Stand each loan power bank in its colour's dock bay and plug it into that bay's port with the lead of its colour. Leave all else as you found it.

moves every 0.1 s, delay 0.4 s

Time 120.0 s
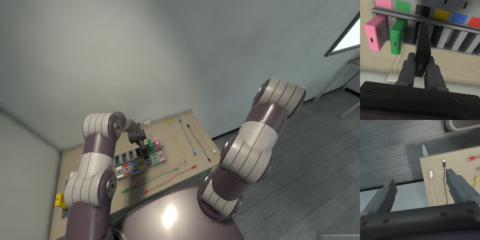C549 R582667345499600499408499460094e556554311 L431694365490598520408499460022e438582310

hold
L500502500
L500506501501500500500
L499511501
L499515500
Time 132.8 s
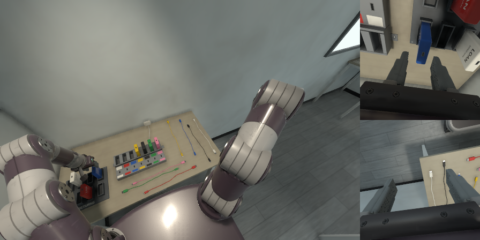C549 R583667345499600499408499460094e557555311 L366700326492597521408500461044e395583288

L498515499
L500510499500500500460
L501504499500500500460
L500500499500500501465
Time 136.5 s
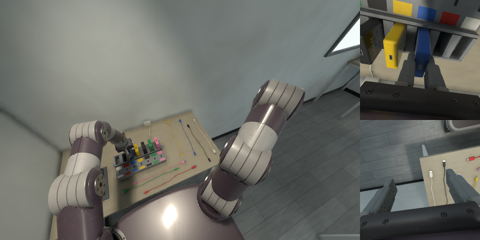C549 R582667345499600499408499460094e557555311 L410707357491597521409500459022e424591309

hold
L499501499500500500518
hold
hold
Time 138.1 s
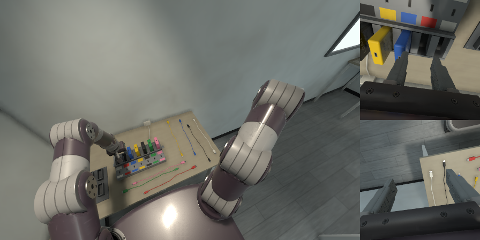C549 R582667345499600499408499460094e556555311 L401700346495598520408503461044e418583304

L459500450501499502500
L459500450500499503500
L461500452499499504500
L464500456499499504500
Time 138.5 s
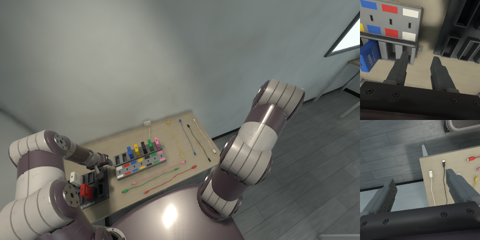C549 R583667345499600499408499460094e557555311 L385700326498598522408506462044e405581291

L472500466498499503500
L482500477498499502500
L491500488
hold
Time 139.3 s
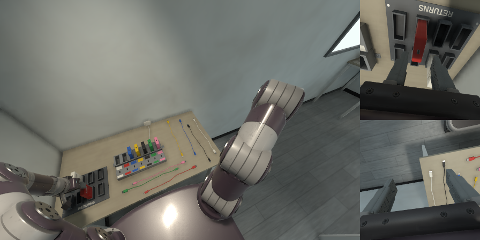C549 R583667346499600499408499460094e557555311 L361700298492597521408501460044e393582268

L503515500499499500500
L503518500
L501515500500499500500
L500510499501499500460
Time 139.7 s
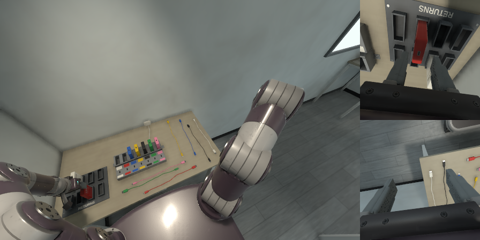C549 R583667346499600499408499460094e557555311 L361701298491597521408500460044e393582268

L500505499501500500460
L501501499500500501471
hold
L500498499500500500500
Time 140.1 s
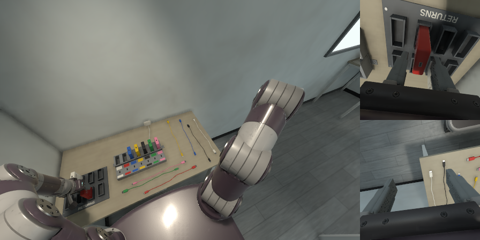C549 R583667346500600499408499460094e557555311 L362708298491598520409500459043e392588270

L500491499
L500482500
L502470502
L506461506
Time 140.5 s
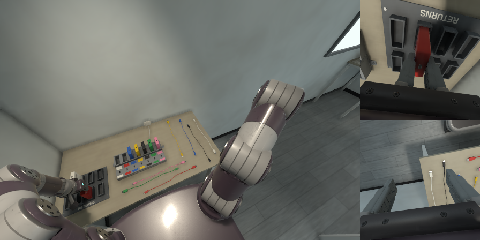C549 R582667346499600499408499460094e557555311 L362709298490597520409499458022e392590270

L515467519
L524479533
L531489544
L534494550501501499500
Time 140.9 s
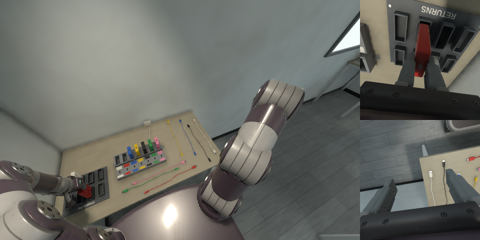C549 R583667346500600499408499460094e557555311 L363700299490597520409499458022e394583270

L536497552
L537497552
L538497553
L537498552501501499500
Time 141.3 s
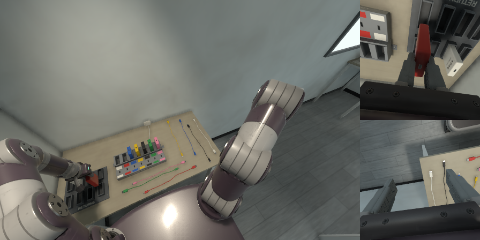C549 R583667346500600499408499460094e557555311 L374692314490598520409499458022e400573279

L534500547
L528503539
L518506525
L509506511
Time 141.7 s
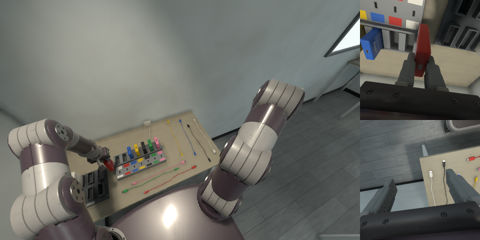C549 R583667345500600499408499460094e557555311 L389692337491598520409499459022e409573294

L503503503
L500500500
hold
hold
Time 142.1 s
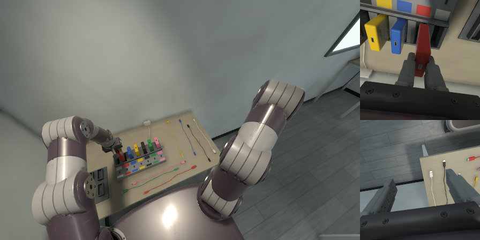C549 R582667345499600499408499460094e556555310 L399694351491598520409500460022e417579302

L499502500
L499506501
L499511501
L499516501
L500522500
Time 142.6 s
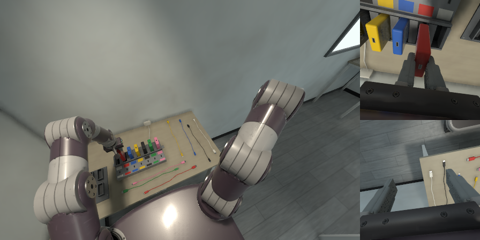C549 R583667345499600499408499460094e557555311 L400695352491597521409500460022e418580303

L500524499
L500519498
L499511498
L499504498
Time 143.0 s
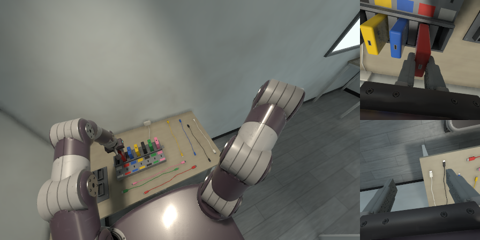C549 R583667345499600499408499460094e557555311 L399700353491597520409500460022e417585305

hold
hold
hold
L500501499500500500518
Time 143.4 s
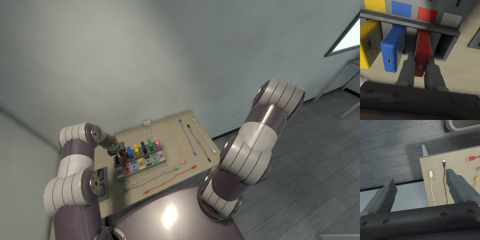C549 R583667345499600499408499460094e557555311 L400709353491597521409500460022e417592307

hold
hold
hold
L499495498
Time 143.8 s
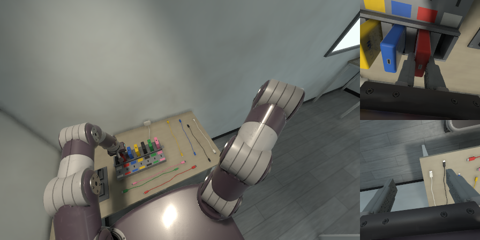C549 R582667345499600499408499460094e557555311 L399709353491597521408500460022e416592308

L499489498
L494483495500500500504
L486480490
L475482483
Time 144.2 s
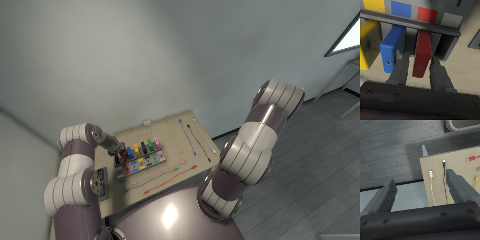C549 R583667345499600499408499460094e557555311 L400709353491597521409500460040e417593307

L462489475
L453495470
L451499468
Re500501500 L450500467e467500481
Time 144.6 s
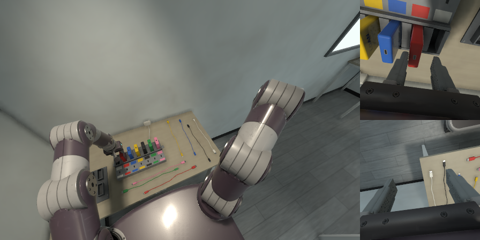C549 R582667345499600499408499460094e556555311 L395702350491597521408500460044e415587305

L450499467e467501480
L450499467
L450500467
L451500467
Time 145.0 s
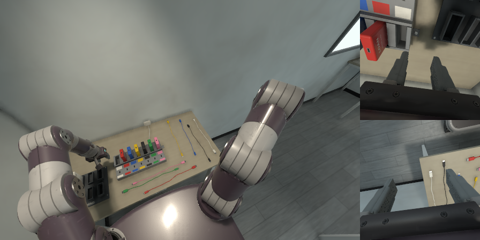C549 R583667345499600499408499460094e557555311 L376700338492597521408501460044e403584297

L454500469
L462499475
L474499482
L485499490
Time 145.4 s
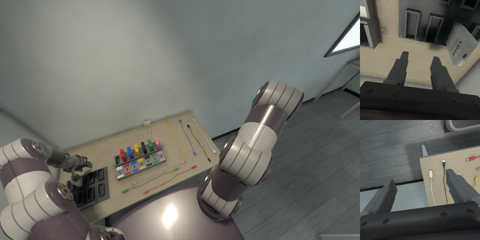C549 R583668345499600499408499460094e557556311 L354701324492597521408501460044e389586287

hold
L499499499
hold
hold
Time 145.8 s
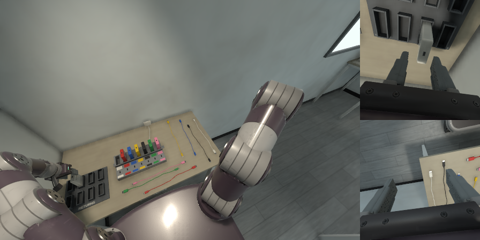C549 R583668346499600499408499460094e557556311 L340700315492597521408501460044e381589279

L501504499500500501500
L500510500
L500515501
L500518500
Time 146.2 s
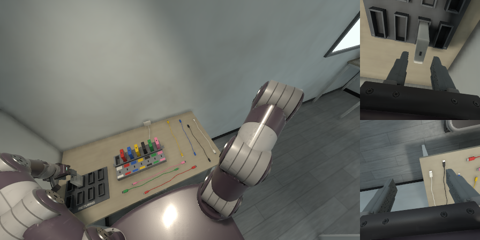C549 R583668345499600499408499460094e557556311 L339700314491597521408501460044e380590278

L500515500
L500510499500500501460
L500504499500500501460
L501500499500500500477
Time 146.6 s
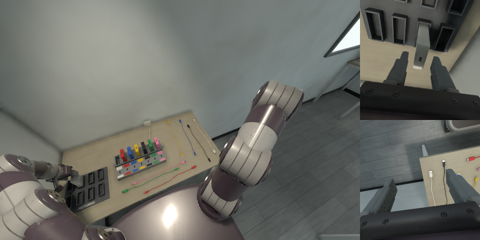C549 R583668345499600499408499460094e557556311 L339706315491597521408500460044e379593279

hold
L501499499
L501492499
L501483499
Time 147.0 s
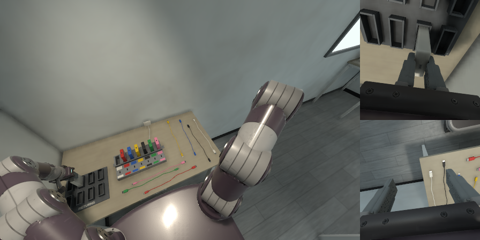C549 R583668345499600499408499460094e557556311 L339710315490597520409499460022e379597279

L502471501
L507463503
L517466510
L528475517
L540486525
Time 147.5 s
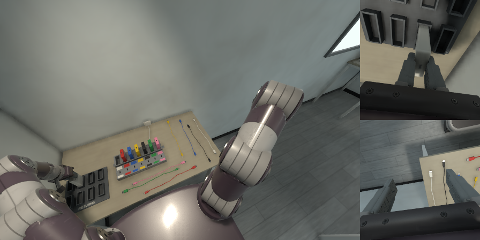C549 R583668345500600499408499460094e557556311 L339707315490597520408499460022e380595279

L548494530
L551498532
L551498532
L552498532501500499500
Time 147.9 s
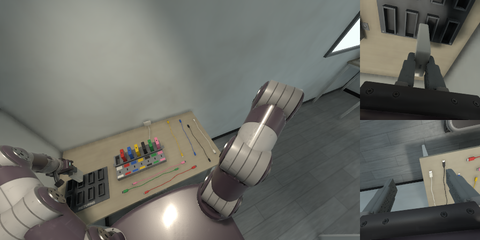C549 R583668346500600499408499460094e557556311 L346693319490597520409499459022e386582281

L550498531
L544501527
L536504522
L523506514
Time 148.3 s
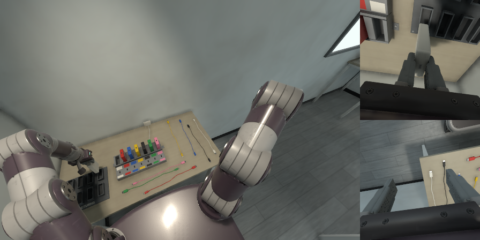C549 R583668345500600499408499460094e557556311 L367692333490597520409499460022e398578290

L510506507
L503504502500500499500
hold
hold
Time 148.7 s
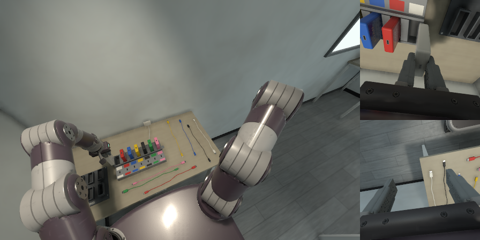C549 R582668345500600499408499460094e557556311 L386693345490597520409499459022e409579299

hold
L499501500
L499505501
L499511501
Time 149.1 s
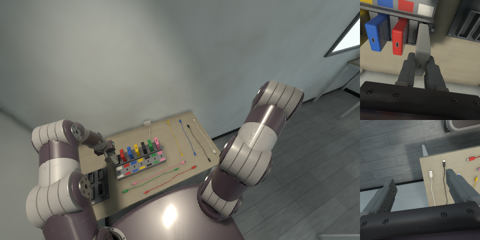C549 R583668345499600499408499460094e557556311 L389695347491598520409500459022e411581300

L500516501
L500522500
L500525499
L500519498
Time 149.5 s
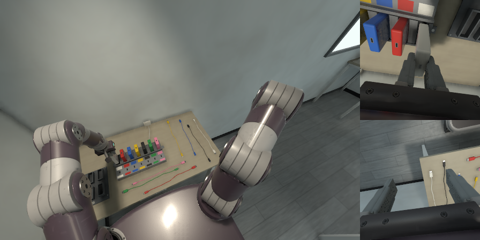C549 R583668345499600499408499460094e557556311 L389697348491597520409500459022e411582301

L500511498
L500504498
hold
L499501499500501500500
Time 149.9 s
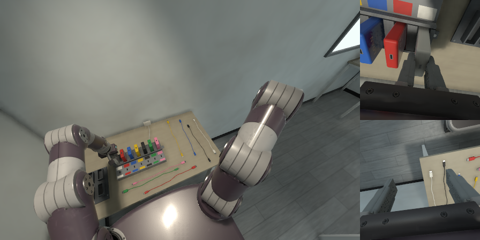C549 R583668345499600499408499460094e557556311 L389708348491598520409500459022e410590304

hold
L499501499500500500500
hold
hold
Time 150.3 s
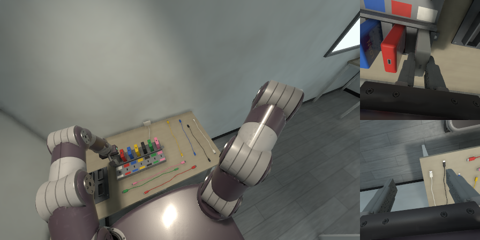C549 R582668345499600499408499460094e556556311 L388709348490597521409500460022e409593305

R498503501500494497460 L500502499500500500518
R497507503499486493460 L500501499
R495514507498475488460 L499495499
R494519510497465484482 L499485497500501500540
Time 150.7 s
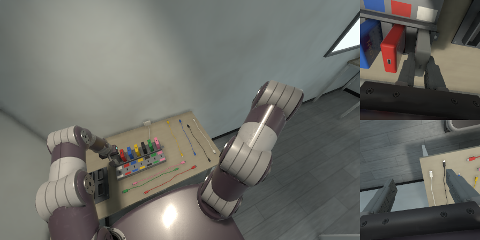C549 R582668346499600499408499460094e556556311 L388709348490597521408500460022e409593305

R493521512498460483500 L499474490501506504540
R492521513499458484500 L499466485502511508527
R495518510499464488500 L503464482503514509500
R495514508499472492500 L502475480503516509500
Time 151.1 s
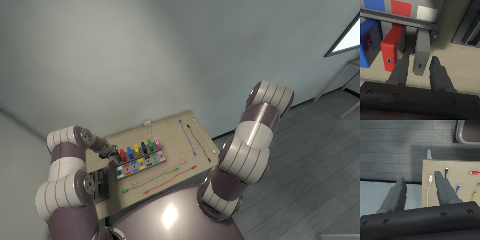C549 R581673348513599498424509436046e554558314 L389708348490597521408499460055e410592304

R494512508500476494500 L500481479503517509500
R493512509500475494500 L499483476503518509500
R491516511499467492500 L500484465504526509500
R489520513498458492500e495515492 L501486453505535508500e497486453
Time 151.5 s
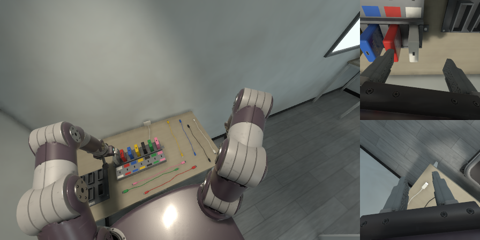C549 R579682353531595509473518405046e548565317 L388695342483595526403489476094e412580298

R487522514497454493500 L502492447507539503500e481486461
R486524514496453494500 L505498445507540497500e465490470
R485524514495453495500 L507500444506540492500
R485523513494454496500 L509500444506539487500
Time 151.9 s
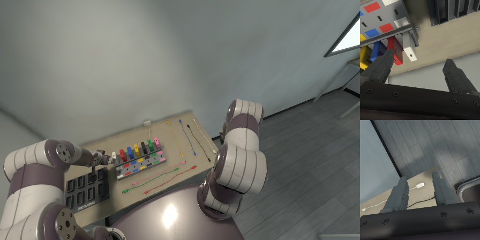C549 R576689358534591522519516403046e545573315 L388687330482590539403476510094e417576280

R485523513492454497500 L509500446505536483500
R486523511491454498500e511519518 L508500450504531483500
R487524510490454499500e513517526 L507499462502523486500
R488525510490456499500e512519529 L505499476501515491500
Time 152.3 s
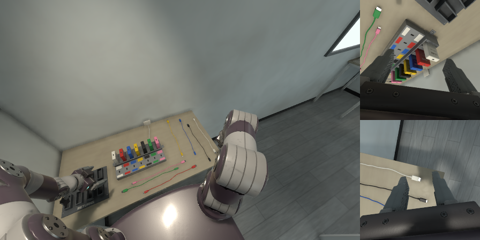C549 R569698365520591535579506439046e545583314 L390683307515585551424477561094e404569265

R491527508490462499500 L503500488500507495500
R493527506492470499500
R496522503495482499500e504519518
R498515501498493500500e502512512 L501500499
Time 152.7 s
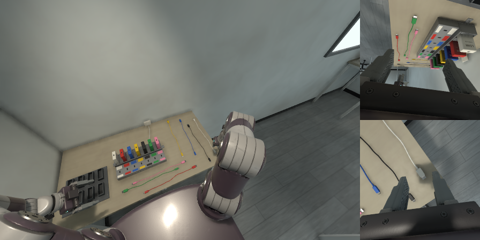C549 R563710370500596528600499503046e550592322 L393684288552574542451486586094e387575256

R499507499500498500500e501506505
Re500502500
hold
hold
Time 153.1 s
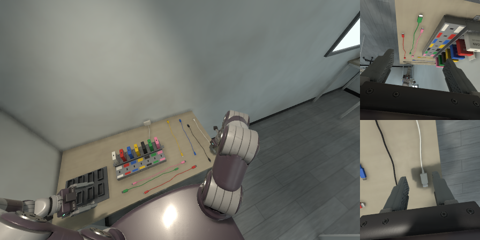C549 R560721372493599515592500540046e552602332 L393684286555573540454487588094e384577255

hold
hold
R501499499
hold
hold
